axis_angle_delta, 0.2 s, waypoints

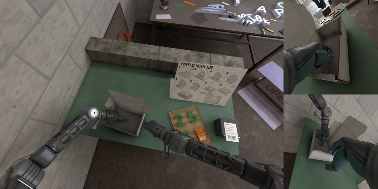R 314 -59 999, 11 13 -99, 71 68 17, 42, tips 15 18 124, 24 75 125, 6 75 125, -10 40 66. L 424 166 870, 0 -1 -100, -9 100 -1, 0, tips 33 -78 95, 29 -111 121, 5 -40 64, -10 -38 59. Base. Head -5 66. Camera 220 -5 1738, 41 -4 -91, -9 -100 0

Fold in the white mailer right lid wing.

right position: -0.3 -0.5 0.2; rotation: -0.20 0.05 -0.98 1.6; thumb: 0.0 -0.1 0.0; index: 0.0 0.0 0.0; middle: 0.0 0.0 0.0; ring: 0.0 0.0 0.0
left position: -0.6 0.2 -1.3; rotation: 1.00 0.04 -0.04 3.2; thumb: 0.0 -0.1 0.0; index: -0.2 1.1 0.4; middle: 0.0 0.0 0.0; ring: 0.0 0.0 0.0
base: 0.0 0.0 0.0
